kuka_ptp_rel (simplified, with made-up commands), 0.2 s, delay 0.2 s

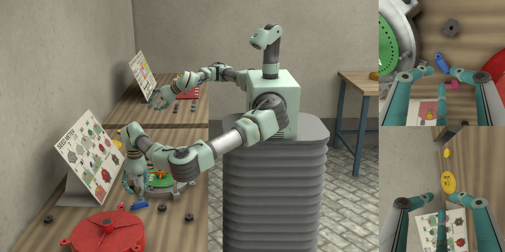R joints 80 66 -79 130 65 -100 -39, 557 -354 235, 79 -21 -58, -35 61 -71, 38, tips 0 -27 147, 23 14 146, -23 13 146. L joints 72 36 -73 90 115 -118 29, 542 213 73, 0 0 -100, -47 88 0, 38, tips 0 27 146, 23 -13 147, -23 -13 146. Torso joints 375. Base. Camera 255 1487 844, 6 -93 -37, -100 -5 -3

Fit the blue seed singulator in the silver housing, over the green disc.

R: GRIP(37.5)
L: PTP_REL {A1 -1.77, A2 -0.44, A3 0.26, A4 -0.97, A5 -2.33, A6 1.54, A7 -1.83}
L: GRIP(37.5)
